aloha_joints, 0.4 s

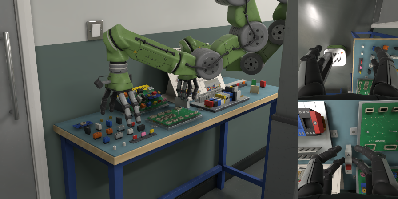R joints -20 4 21 83 128 137 59, 471 -55 66, -1 0 -100, 1 100 0, 32, tips 18 -24 147, 18 24 147, -18 15 147, -18 -14 148. L joints 58 -24 71 66 119 150 -123, 279 519 163, 0 0 -100, 100 -4 0, 126, tips 18 74 147, 18 -74 147, -18 -74 147, -18 74 147. Torso joints 831. Base. Camera -567 1185 545, 69 -66 -29, -69 -72 -1
[1.019, -0.410, 1.241, 1.152, 2.069, 2.614, -2.138, 1.00, 0.018, 0.074, 0.147, 0.018, -0.074, 0.147, -0.018, -0.074, 0.147, -0.018, 0.074, 0.147, -0.348, 0.063, 0.366, 1.442, 2.233, 2.398, 1.023, 0.25, 0.018, -0.024, 0.147, 0.018, 0.024, 0.147, -0.018, 0.015, 0.147, -0.018, -0.014, 0.148, 0.831, 0.000, 0.000, 0.000]

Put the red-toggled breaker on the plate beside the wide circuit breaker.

[1.020, -0.410, 1.241, 1.152, 2.069, 2.614, -2.139, 1.00, 0.018, 0.074, 0.147, 0.018, -0.074, 0.147, -0.018, -0.074, 0.147, -0.018, 0.074, 0.147, -0.365, 0.038, 0.350, 1.482, 2.244, 2.334, 1.067, 0.25, 0.018, -0.024, 0.147, 0.018, 0.024, 0.147, -0.018, 0.001, 0.142, -0.018, -0.001, 0.143, 0.831, 0.000, 0.000, 0.000]
